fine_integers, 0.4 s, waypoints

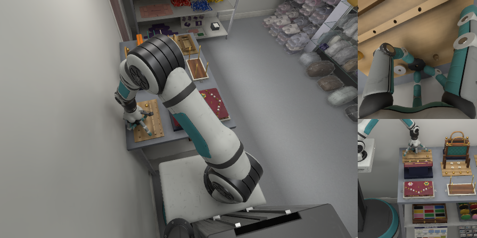R 486 319 18, 0 0 -100, -29 96 0, 32, tips 0 -25 133, 107 -35 134, 14 18 132, -14 19 132, -108 -35 134. Base. Head -12 60. Camera 8 175 824, 49 -10 -87, -21 -98 0
48568,31857,1779,4528,-31081,-50,3180,0,-2509,13256,10702,-3464,13414,1360,1834,13240,-1409,1914,13244,-10785,-3504,13373,0,0,0,-2066,10477

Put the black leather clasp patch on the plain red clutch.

48619,31788,3368,4474,-31092,-44,2950,0,-2440,13213,10695,-3472,13387,1269,1705,13209,-1395,1838,13216,-10741,-3518,13375,4,-20,-1,-2066,10446
